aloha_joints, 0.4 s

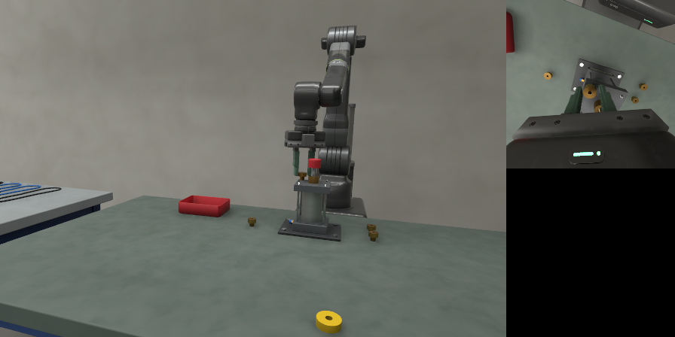R joints 3 11 108 0 61 154, 382 -80 166, 0 0 -100, -39 92 0, 31. Torso joints 446. Base. Camera 1301 32 300, -95 -28 -14, -28 96 3
[0.045, 0.196, 1.879, -0.003, 1.070, 2.693, 0.28, 0.446, 0.000, 0.000, 0.000]

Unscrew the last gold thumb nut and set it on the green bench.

[0.047, 0.200, 1.885, -0.002, 1.056, 2.702, 0.00, 0.446, 0.000, 0.000, 0.000]
